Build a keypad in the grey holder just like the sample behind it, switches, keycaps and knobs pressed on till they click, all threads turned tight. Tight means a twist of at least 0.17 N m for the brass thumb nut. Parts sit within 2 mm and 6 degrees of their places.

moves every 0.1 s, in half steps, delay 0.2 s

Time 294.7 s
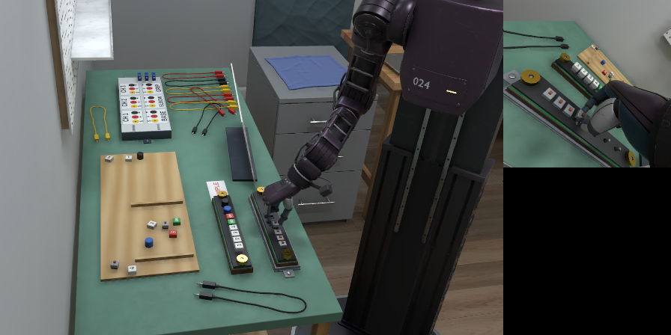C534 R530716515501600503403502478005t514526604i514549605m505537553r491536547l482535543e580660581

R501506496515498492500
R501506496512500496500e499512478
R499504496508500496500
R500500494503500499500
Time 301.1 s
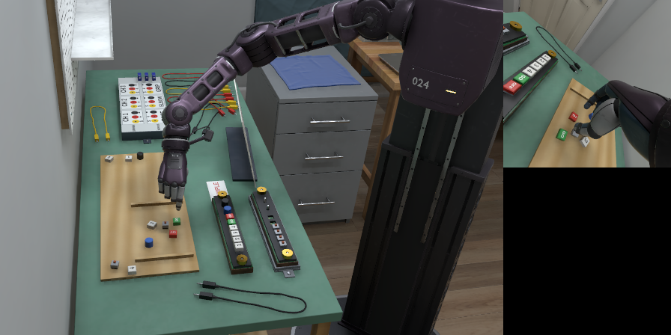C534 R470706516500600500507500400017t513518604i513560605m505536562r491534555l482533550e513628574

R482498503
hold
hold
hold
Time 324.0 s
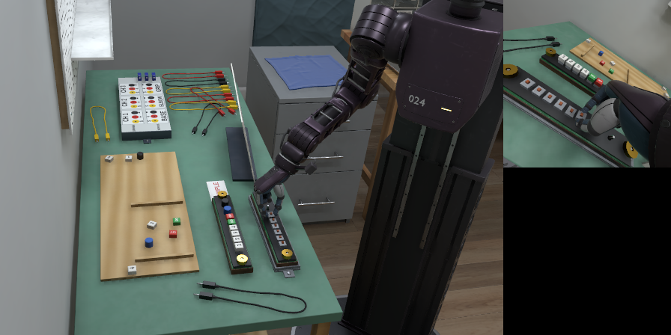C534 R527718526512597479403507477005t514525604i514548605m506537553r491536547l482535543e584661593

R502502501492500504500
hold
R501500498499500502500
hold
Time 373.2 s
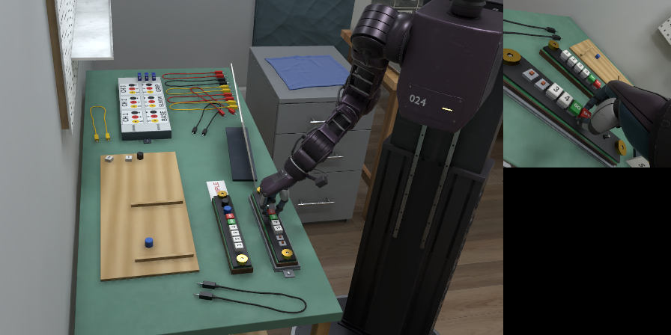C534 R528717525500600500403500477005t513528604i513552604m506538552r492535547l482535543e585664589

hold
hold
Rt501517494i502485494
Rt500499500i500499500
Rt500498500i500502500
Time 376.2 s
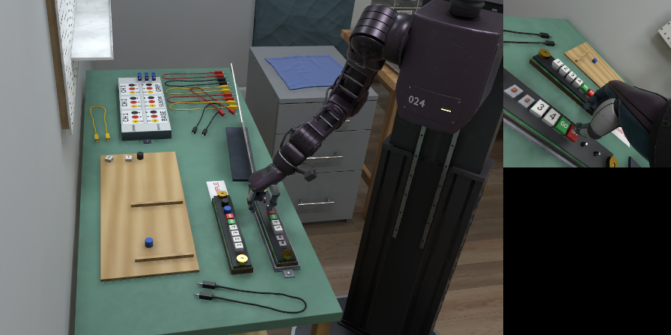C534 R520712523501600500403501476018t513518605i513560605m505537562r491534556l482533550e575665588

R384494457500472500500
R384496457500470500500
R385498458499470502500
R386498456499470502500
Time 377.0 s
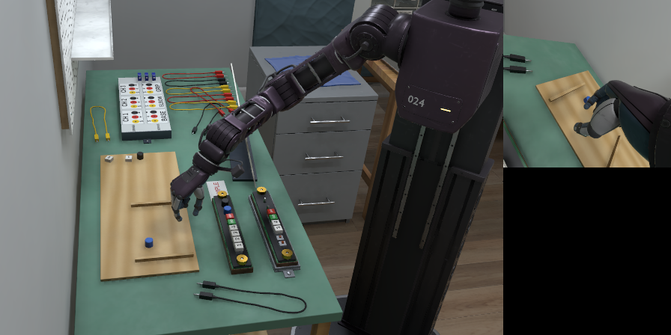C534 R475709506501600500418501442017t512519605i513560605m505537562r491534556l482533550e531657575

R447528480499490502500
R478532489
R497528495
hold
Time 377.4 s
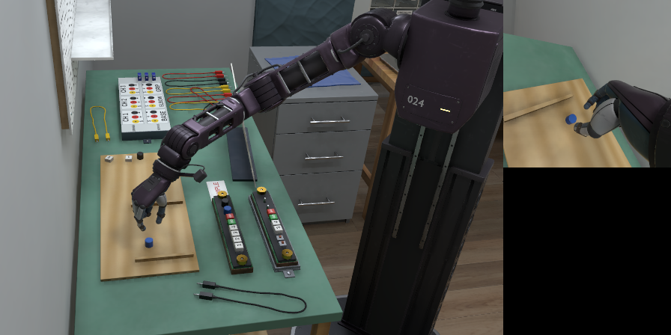C534 R457712500501600500426501433017t512519605i513560605m505537562r491534556l482533550e519654562

hold
hold
hold
hold
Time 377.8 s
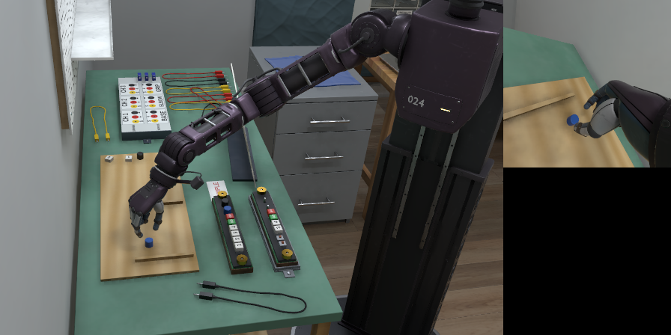C534 R456715499500600500426500432017t512519605i513560605m505537562r491534556l482533550e520655560

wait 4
R504498501
hold
hold
hold
R502518501
R504536501
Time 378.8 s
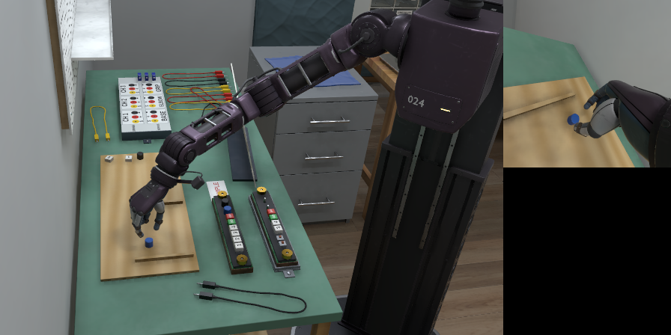C534 R456715499500600500426500432017t512519605i513560605m505537562r491534556l482533550e520655560

R504538499
R504528499
R503514499
hold
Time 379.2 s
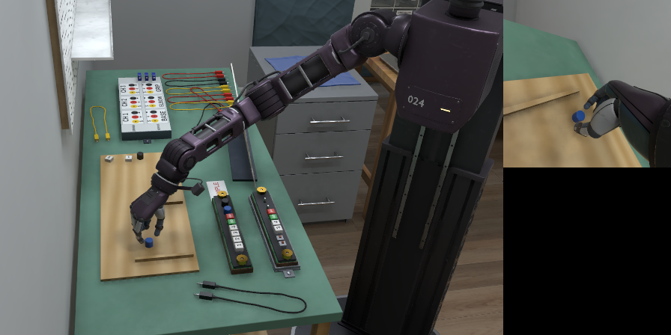C534 R457721500500600500426500432017t512519605i513560605m505537562r491534556l482533550e521657558

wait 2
Rt500506499i499497500
hold
Rt500506500i499496500
Rt500504500i500496500
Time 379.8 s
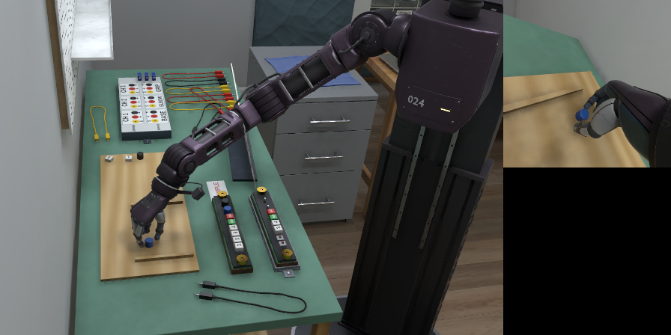C534 R457723499500600500426500432016t512519605i513559605m505537562r491534556l482533550e521657557

Ri500496500
Rt500504500i500495500
Rt500504500i501495500
Rt500503499i500497499
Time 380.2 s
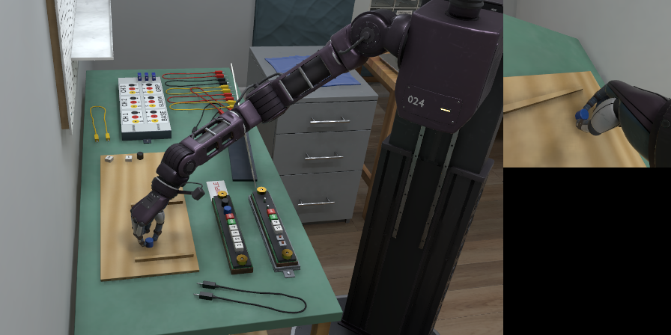C534 R457723499500600500426500432008t513525604i512555605m505537562r491534556l482533550e521657557

Rt501508497i502492497m500500498r500500498l500500499
Rt501514495i502487495m500500497l500500498
R502486501i502486495r500500497l501500498
R504460501m500500497l501500498
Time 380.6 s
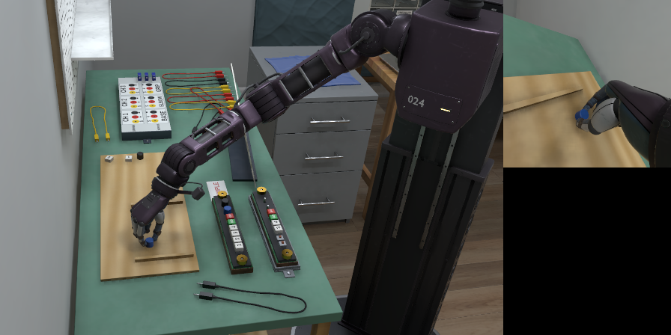C534 R457723499500600500426500432007t513526604i513554605m505537562r491534556l482533550e521657557

R518432508t502514496i502487496r500500498l501500498
R544410521m500500497r500500498l500500498
R570408536r500500498l500500498
R594424546
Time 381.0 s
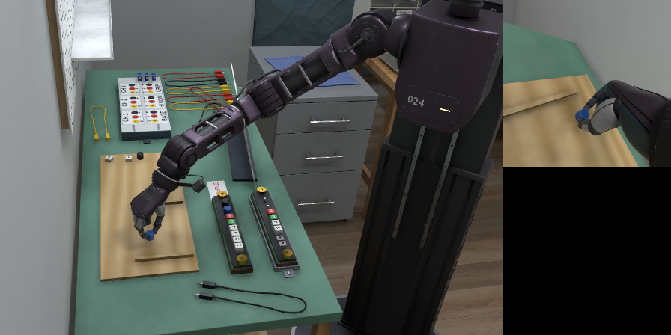C534 R458716500500600500426500433006t512527604i513553605m505537558r492533553l483533547e521655562

R607442552m500500498r500500498l500500498
R611450554
R613460552501502498500
R615476553501508498500m500500498r500501498l500501499
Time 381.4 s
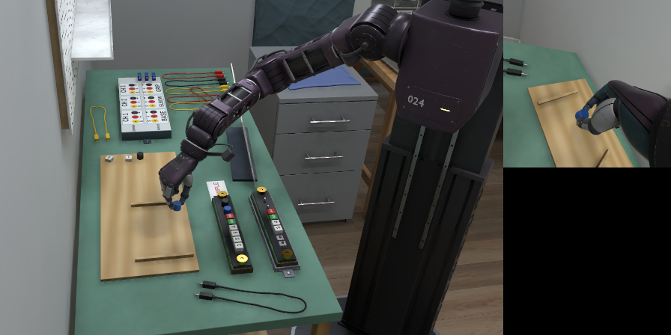C534 R474700509499600500426499433005t513527604i513553605m505537556r492533551l482533545e526648582

R617500554501520498500
R613526552501536498500
R611544547501546498500
R608554544501550498500
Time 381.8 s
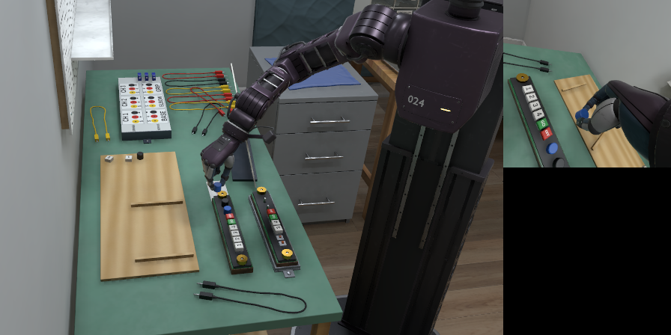C534 R497694521499600500422499437005t513527604i513553605m505537554r492534548l482534544e544648597

R597556538501546498500
R580554531503540499500
R554548520502528501500e579504484
R528542509500514500500e528496497
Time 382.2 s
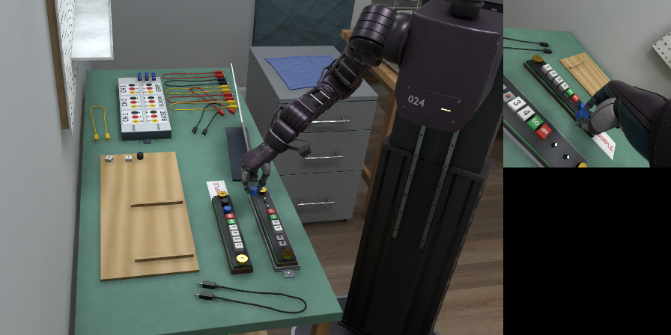C534 R518704531500600499406500466005t513527604i513553605m505537553r492534548l482534544e576658596

R509530503
hold
hold
hold
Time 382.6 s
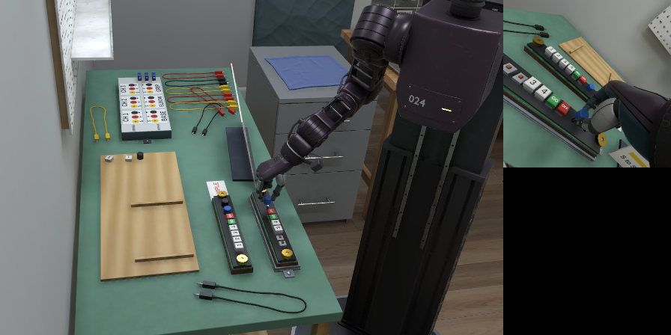C534 R526713534500600499402500478005t513527604i513553605m505537553r492534548l482534544e587658595

hold
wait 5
R499500496
hold
R499500497
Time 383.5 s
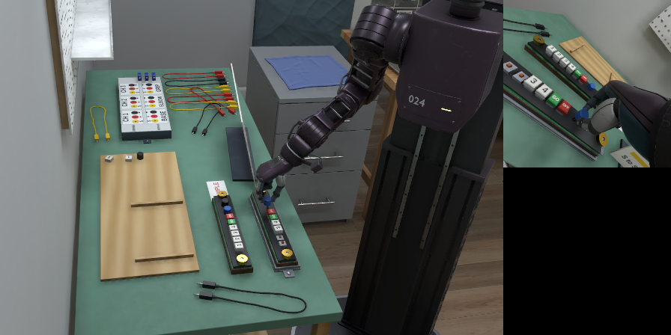C534 R526713534500600499402500478005t513527604i513553605m505537553r492534548l482534544e587658594

hold
hold
hold
R505502497
R509502499
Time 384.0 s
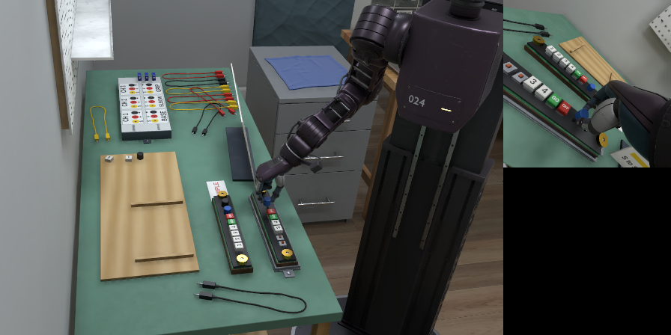C534 R525713534500600499402500478005t513527604i513553605m505537553r492534548l482534544e586658594

hold
hold
R501504498
R501506498
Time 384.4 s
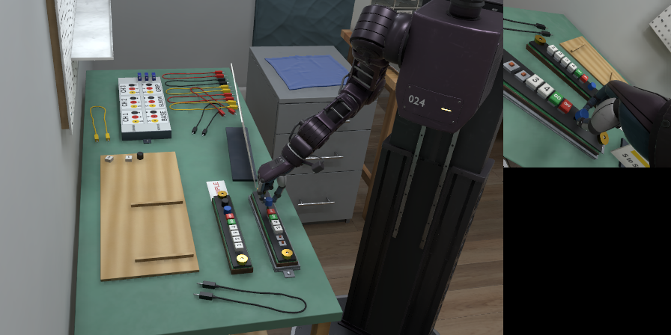C534 R527713534500600499402500478005t513527604i513553605m505537553r492534548l482534544e588658594

R501508498
R501508498
R501508498
R501508498
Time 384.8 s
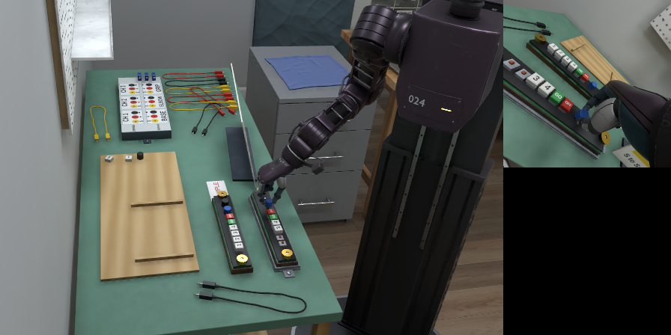C534 R527715534500600499402500478005t513527604i513553605m505537553r492534548l482534544e588658594

hold
hold
hold
Rt501507498i501493498
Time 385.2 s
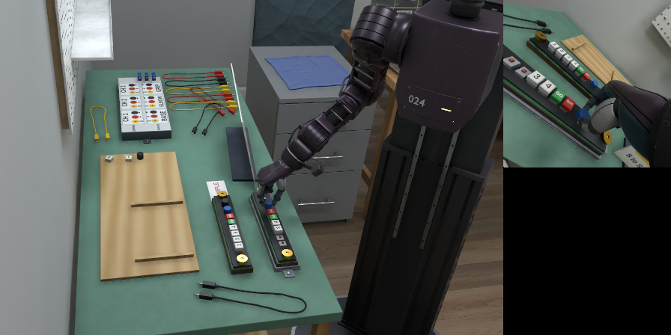C534 R527716534500600499402500478005t513527604i513554605m505537553r492534548l482534544e588659594

Rt500499500i500499500
Rt500498500i500502500
Rt500496500i500504500
Rt500493500i500506500m500500502r500500502l500500501
Rt500493500i500506500m500500505r500500503l500499503
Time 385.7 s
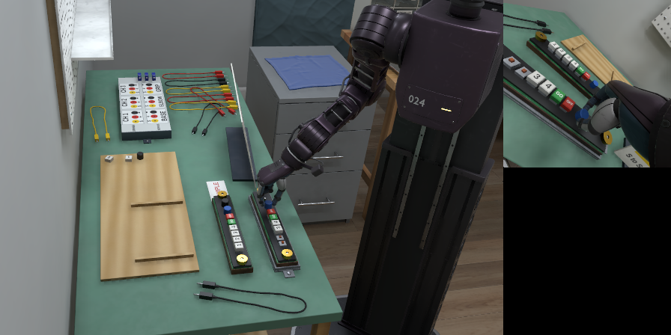C534 R527716534500600499402500478008t513526604i513555605m505537553r492534548l482534544e588659594

Rt500495500i500502500m500499506r500499503
Rt500498500m500499506r500500505l501498503
R501496496m500500504l501499502
R501486496m500500502l501499502
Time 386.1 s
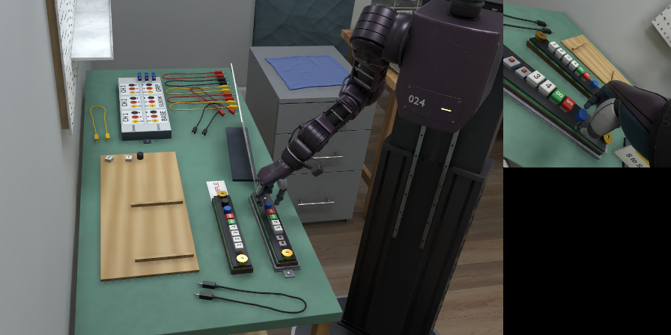C534 R527716534500600499402500478017t513519604i513561605m505537557r492534551l482533546e588659594

R493482496m500500502r500500502
R479482493m500500501l500500501
R472488491
R474494489m500501501
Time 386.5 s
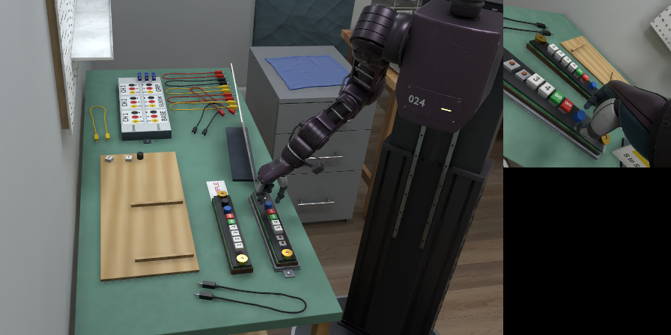C534 R526714534500600500402500478017t512518604i513560605m505536561r492534555l483532548e587658594

R484498492l500501501
hold
R499504497
R501516498
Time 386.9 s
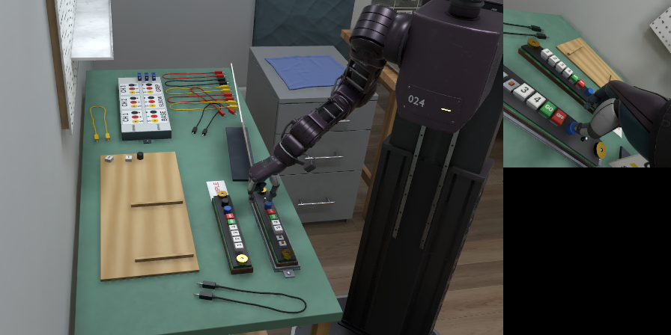C534 R521712532500600499402500478017t512518604i513560605m505536562r492534555l482532549e582660593

R501524498
R501526498
R501528498
R500528500
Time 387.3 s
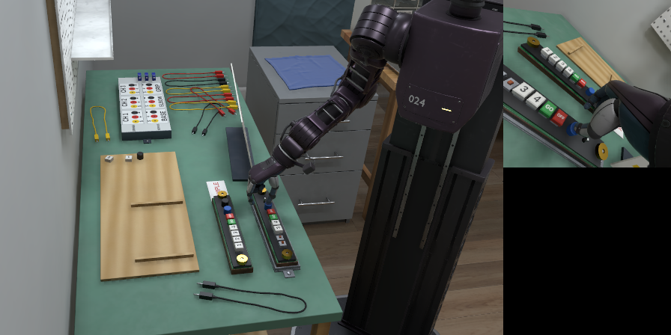C534 R521714532500600499402500478017t513518604i513560605m505537563r492534555l482533550e582661593

hold
Rt502499502
hold
Rt503499502
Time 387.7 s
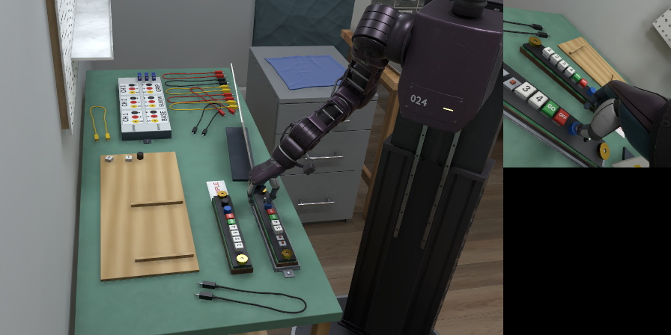C534 R521714532501600499403501478017t511519603i513560605m505537563r492534555l482533550e582661592

hold
R499524502
R499514502501502503500t504499502
R497500501
R489482501t504499502e491492508
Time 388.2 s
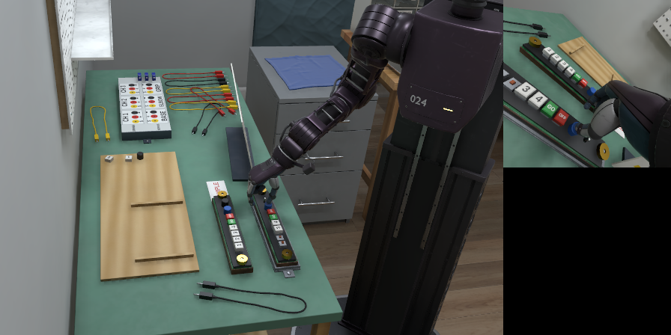C534 R521714532501600499403501478017t511519604i513560605m505537563r492534555l482533550e581661593

R475466500e470490513
R442460502499496502500t499500500e438488515
R409464501499492502500t498501499e410486512
R390472501502490501500
